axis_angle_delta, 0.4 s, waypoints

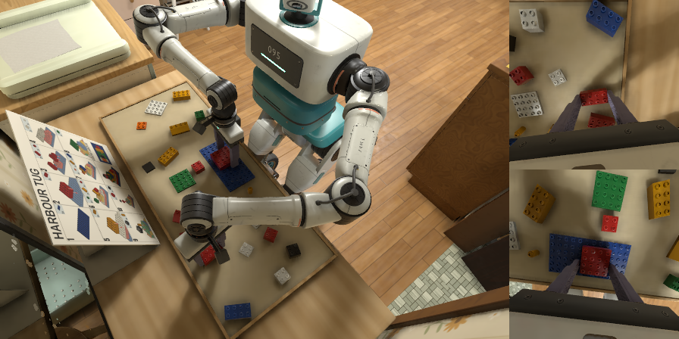R 336 17 36, 0 0 -100, -8 -100 0, 73. L 563 243 33, 0 0 -100, 100 7 0, 63. Base. Camera 638 489 816, -36 -40 -84, -77 64 2

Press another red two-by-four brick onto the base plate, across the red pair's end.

right position: 0.2 -0.3 2.3; rotation: 0.01 0.00 -1.00 2.5
left position: 0.0 0.0 0.0; gripper: 5.3
base: 0.0 0.0 0.0
